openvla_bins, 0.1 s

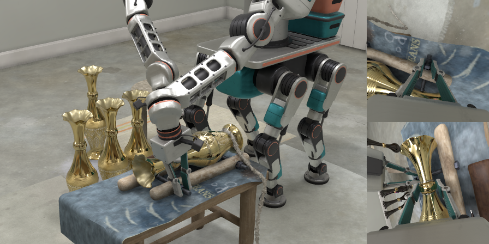R -32 106 1753, 12 95 -28, -51 30 81, 49. L -3 179 1684, 18 83 53, -72 47 -50, 21. Camera 1152, 0 -92 -39

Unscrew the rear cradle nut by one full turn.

128 128 128 128 128 128 63 128 128 128 128 128 128 64
